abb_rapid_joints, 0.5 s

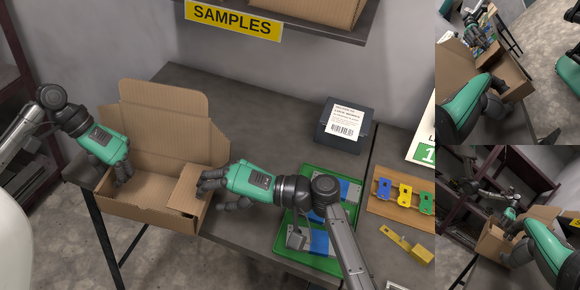R joints 58 38 -59 75 137 -66 -87, 501 -43 925, -6 63 -77, -8 77 63, 35, tips 15 22 124, 24 72 125, 6 72 125, -10 40 66, -22 39 60. L joints 32 26 -10 96 66 -99 -59, 482 185 883, 2 0 -100, -12 99 0, 5, tips 14 -36 123, 23 -56 123, 6 -56 123, -10 -43 54, -22 -42 51. Torso joints 261. Base. Camera 80 -227 1549, 64 27 -71, 42 -91 3
T_ROB_R: MoveAbsJ [57.9,38.4,-59.3,75.2,137.3,-66.3,-87.5], vmax, fine, tool0;
T_ROB_R: g_MoveTo 34.9;
T_ROB_R: Set_thumb [14.6,21.9,124.1];
T_ROB_R: Set_index [24.0,72.0,125.4];
T_ROB_R: Set_middle [6.3,71.7,125.0];
T_ROB_R: Set_ring [-9.7,40.1,66.4];
T_ROB_R: Set_little [-21.6,38.9,59.7];
T_ROB_L: MoveAbsJ [31.7,26.1,-10.0,96.2,65.8,-99.1,-59.4], vmax, fine, tool0;
T_ROB_L: g_MoveTo 5.3;
T_ROB_L: Set_thumb [14.0,-35.9,122.9];
T_ROB_L: Set_index [22.8,-56.5,123.4];
T_ROB_L: Set_middle [5.9,-56.1,123.1];
T_ROB_L: Set_ring [-9.9,-43.3,53.7];
T_ROB_L: Set_little [-22.1,-42.0,51.0];
Set_torso [261.4];
Set_base [0.0,0.0,0.0];

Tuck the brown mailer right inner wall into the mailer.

T_ROB_R: MoveAbsJ [67.1,36.5,-68.5,81.8,121.2,-59.2,-72.1], vmax, fine, tool0;
T_ROB_R: g_MoveTo 35.2;
T_ROB_R: Set_thumb [14.7,21.6,124.1];
T_ROB_R: Set_index [24.0,72.2,125.5];
T_ROB_R: Set_middle [6.3,72.0,125.1];
T_ROB_R: Set_ring [-9.8,39.6,65.9];
T_ROB_R: Set_little [-21.4,38.9,59.8];
T_ROB_L: MoveAbsJ [31.6,25.9,-10.1,94.2,66.0,-98.9,-60.0], vmax, fine, tool0;
T_ROB_L: g_MoveTo 0.0;
T_ROB_L: Set_thumb [16.6,-47.7,119.0];
T_ROB_L: Set_index [22.4,-53.8,122.5];
T_ROB_L: Set_middle [5.8,-54.2,122.4];
T_ROB_L: Set_ring [-10.1,-42.7,55.8];
T_ROB_L: Set_little [-21.4,-41.6,51.1];
